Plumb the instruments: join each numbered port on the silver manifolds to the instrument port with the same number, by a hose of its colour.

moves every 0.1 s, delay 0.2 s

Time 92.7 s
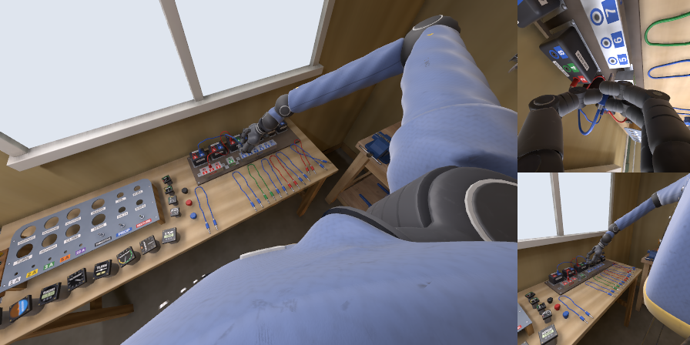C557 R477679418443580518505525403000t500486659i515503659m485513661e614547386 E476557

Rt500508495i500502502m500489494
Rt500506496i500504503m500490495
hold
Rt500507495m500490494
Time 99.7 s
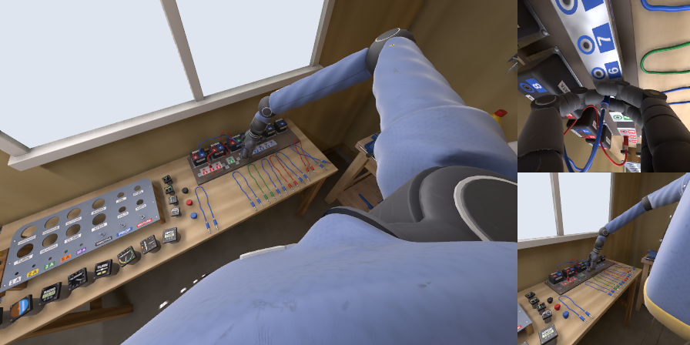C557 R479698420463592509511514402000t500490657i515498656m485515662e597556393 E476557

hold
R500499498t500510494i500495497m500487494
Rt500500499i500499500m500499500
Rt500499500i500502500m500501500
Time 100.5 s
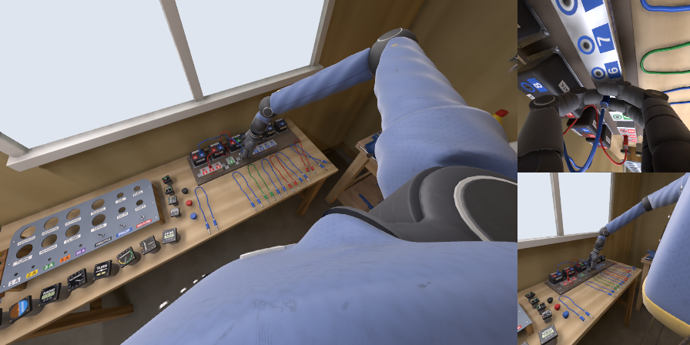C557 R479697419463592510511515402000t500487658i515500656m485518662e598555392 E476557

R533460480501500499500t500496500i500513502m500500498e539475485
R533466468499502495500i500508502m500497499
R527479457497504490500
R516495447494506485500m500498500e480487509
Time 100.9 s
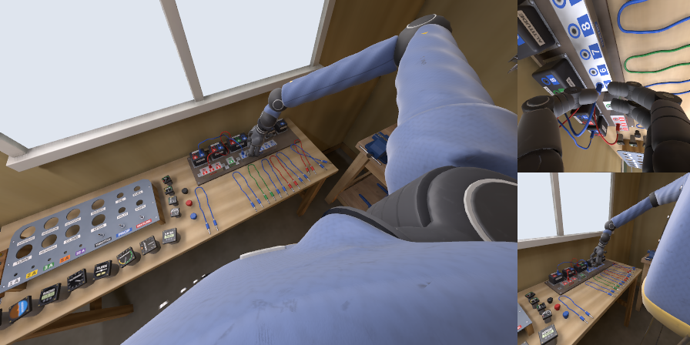C557 R490683413463592512510516402016t500480658i515516658m485522660e611547387 E476557

R508507442492507482500i500501501e459492518
R504512439491508481500m500499500e445495522
R505513438491508481500t500500501e441500521
R507513438490508481500
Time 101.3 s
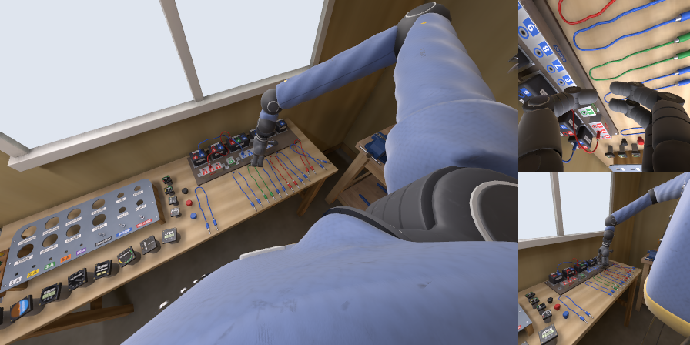C557 R497683391483598506503507400016t500480658i515518660m485519660e606542390 E476557

R507512438489508481500
R507513437488507481500e439514514
R505515440488507482500
R503527450490506486500
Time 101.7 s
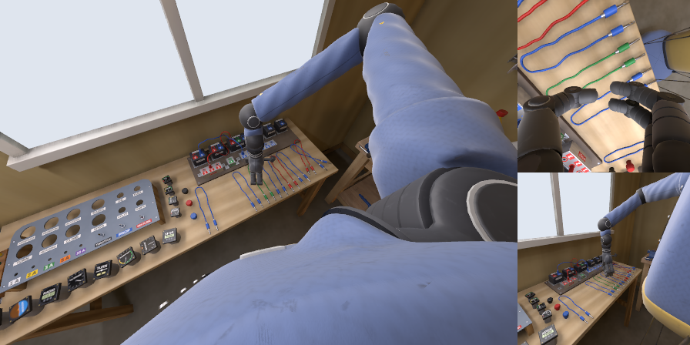C557 R501688366508599493492493401016t500480659i515518660m485519660e584544397 E476557

R502538463493505489500e464536503
R502537479496503494500e476532500
R500528492498501498500e489522499
R500514498
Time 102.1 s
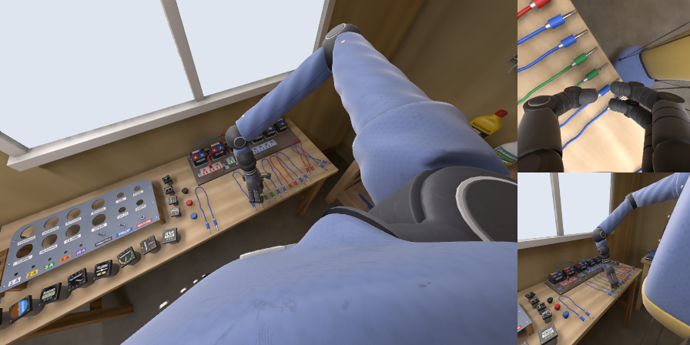C557 R504700347525595480482484403016t500480659i515518660m485519660e564555400 E476557

hold
hold
R499499499
hold
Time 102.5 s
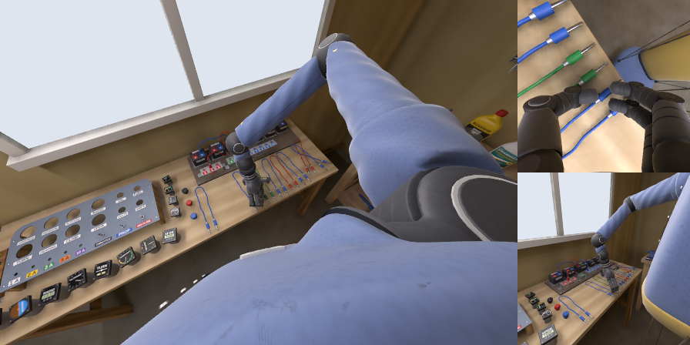C557 R504706347525594478481483403016t500480659i515518660m485519660e560560399 E476557

hold
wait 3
R499500499
R499502499501500502500e513509498
R499503499501501503500e519513497
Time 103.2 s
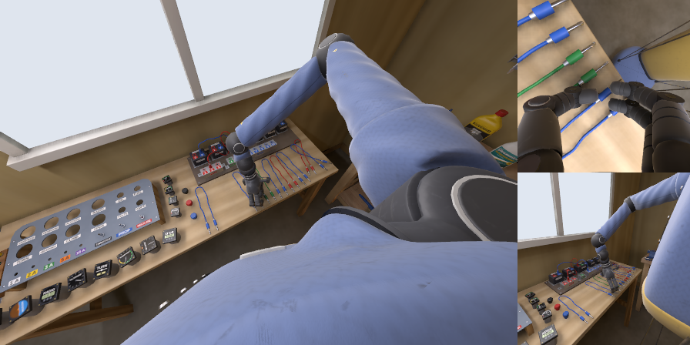C557 R504706347525594478481483403016t500480659i515518660m485519660e561560399 E476557

R500504499e516517496
R500504499e508514497
R499504499
R499504499
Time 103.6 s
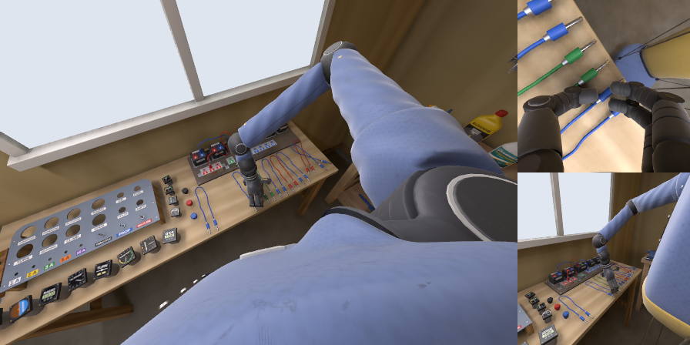C557 R504708347523595479481483403016t500480659i515518660m485519660e565565399 E476557

R499504498
R499503498
R500503499
R500499499
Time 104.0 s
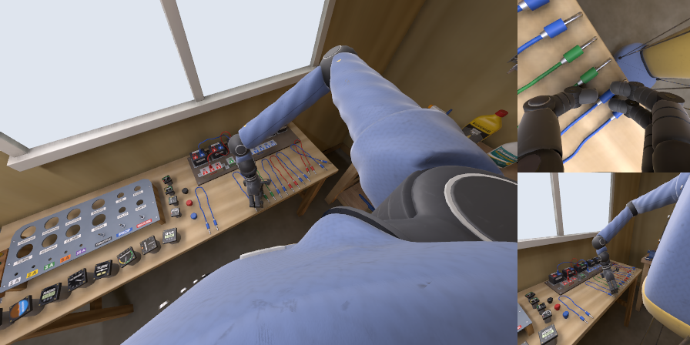C557 R503710347523595479481483403016t500480659i515518660m485518660e566567398 E476557

hold
hold
hold
hold
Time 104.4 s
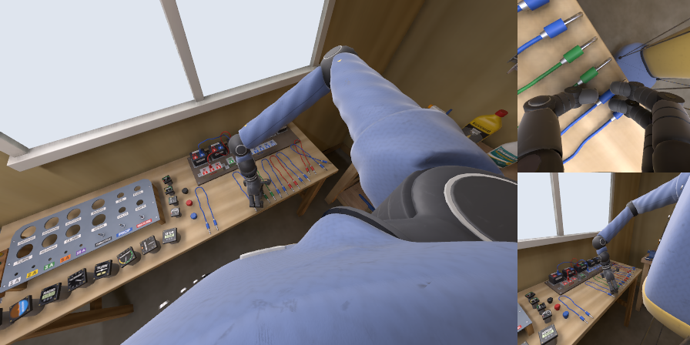C557 R503710347522595479481483403016t500480659i515518660m485519660e566568398 E476557

hold
hold
hold
hold
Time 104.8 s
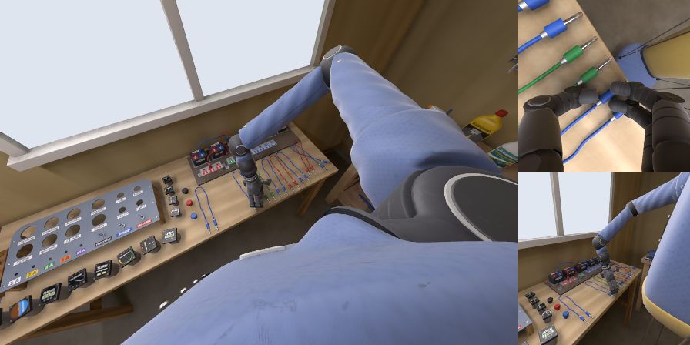C557 R503710347522595479481483403016t500480659i515518660m485519660e566568398 E476557

Rt500505500i500495500m500495500
hold
R499499499t500505500i500495500m500495500
Rt500499500i500495500m500500499
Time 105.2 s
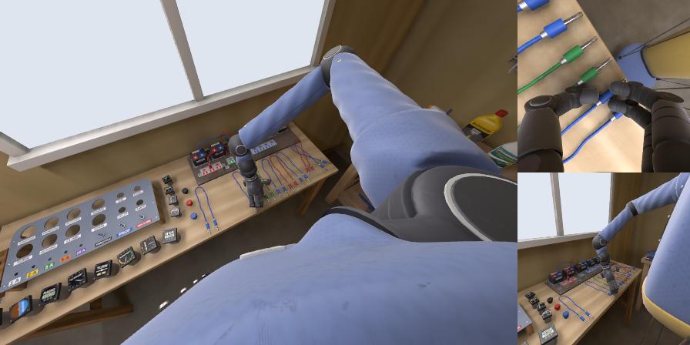C557 R503710347522595479481483403011t500482659i515516660m485516660e566568398 E476557

Ri500495500
Ri500495500m500501500
R500500498i500495500
Ri500495500
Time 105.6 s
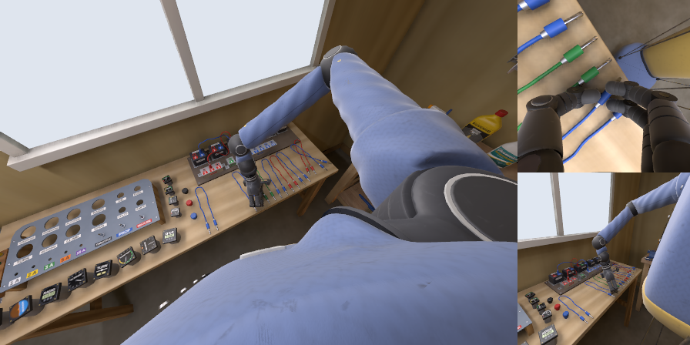C557 R503710347522595479481483403008t500483659i515511660m485515660e566568398 E476557

Ri500495500
R499500499t500501500i500500499m500499500
Rt500505498i500499498m500496498
Rt500508496i500497497m500494497
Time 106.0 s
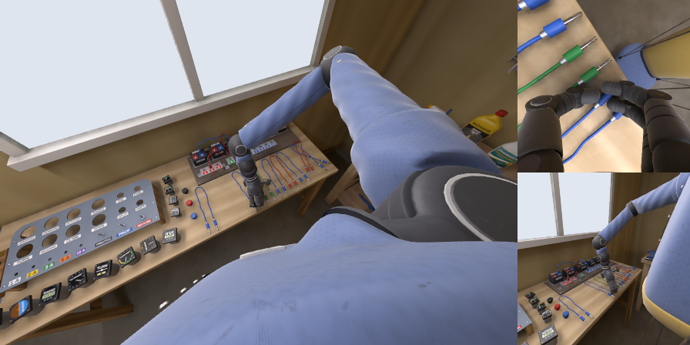C557 R503710347522595479481483403005t500483659i515505660m485516660e566568398 E476557

R500500499t500509495i500494497m500492496
hold
Rt500506497m500492497
R499500498t500506497i500497500m500491497
